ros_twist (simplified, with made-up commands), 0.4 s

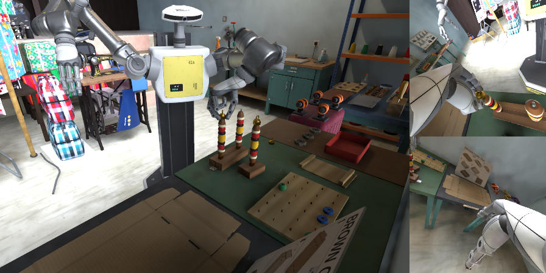R 424 -473 1078, 0 0 -100, 100 0 0, 104, tips 9 -10 133, 25 112 135, 7 113 135, -11 113 131. L 658 -15 1004, 0 0 -100, 47 89 0, 16, tips 16 -34 134, 25 -69 135, 7 -64 134, -11 -47 60. Base. Camera 1363 -345 1305, -84 32 -44, 35 94 1

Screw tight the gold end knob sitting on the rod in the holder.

right_twist: {linear: {x: 0.000, y: 0.000, z: 0.000}, angular: {x: 0.00, y: 0.00, z: 0.00}}
right_gripper: {position: 0.104}
right_thumb: {thumb_x: 0.000, thumb_y: 0.000, thumb_z: 0.000}
right_index: {index_x: 0.000, index_y: 0.000, index_z: 0.000}
right_middle: {middle_x: 0.000, middle_y: 0.000, middle_z: 0.000}
right_ring: {ring_x: 0.000, ring_y: 0.000, ring_z: 0.000}
left_twist: {linear: {x: 0.001, y: 0.003, z: 0.001}, angular: {x: 0.00, y: 0.00, z: 0.00}}
left_gripper: {position: 0.015}
left_thumb: {thumb_x: 0.000, thumb_y: 0.028, thumb_z: 0.008}
left_index: {index_x: 0.003, index_y: -0.019, index_z: 0.005}
left_middle: {middle_x: 0.002, middle_y: -0.010, middle_z: 0.005}
left_ring: {ring_x: 0.000, ring_y: 0.000, ring_z: 0.000}
cmd_vel: {linear: {x: 0.000, y: 0.000}, angular: {z: 0.000}}
